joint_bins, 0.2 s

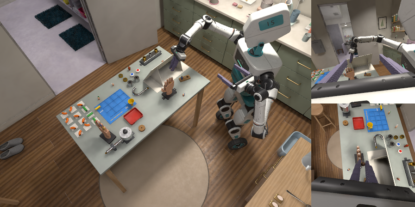R joints 115 27 -99 74 -82 78 32, 626 -133 283, 39 11 -92, 27 -96 0, 17. L joints 41 50 21 135 -65 74 3, 326 147 472, 38 -92 -11, -92 -38 -2, 128. Torso joints 382. Base. Camera 871 992 1526, -4 -56 -83, -98 18 -7

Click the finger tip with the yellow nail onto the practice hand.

118 127 124 136 120 116 135 0 127 128 129 128 128 128 128 255 128 128 128 128
